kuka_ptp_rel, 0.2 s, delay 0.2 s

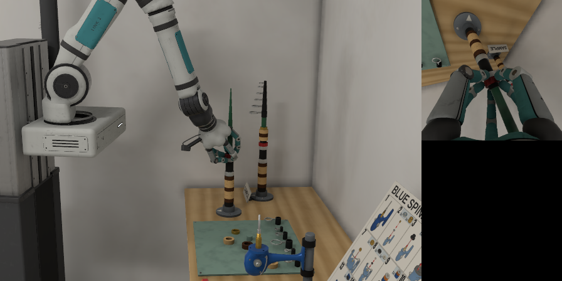R joints -14 24 137 114 29 -152, 491 220 195, 36 55 -75, 42 63 66, 29, tips 0 -20 145, 20 -5 145, 15 17 145, -16 20 148, -22 -6 147. Torso joints 744. Camera 629 -1504 681, -11 96 -25, 99 11 1

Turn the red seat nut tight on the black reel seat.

PTP_REL {A1 2.37, A2 3.60, A3 -6.92, A4 -17.92, A5 7.10, A6 4.09}
GRIP(34.5)
SET_thumb({thumb_x 0.0, thumb_y -3.5, thumb_z 1.0})
SET_index({index_x 4.0, index_y -2.8, index_z 1.3})
SET_middle({middle_x 0.3, middle_y 3.2, middle_z 1.2})
SET_ring({ring_x 1.8, ring_y -2.2, ring_z -0.9})
SET_little({little_x 1.0, little_y -1.4, little_z 0.5})
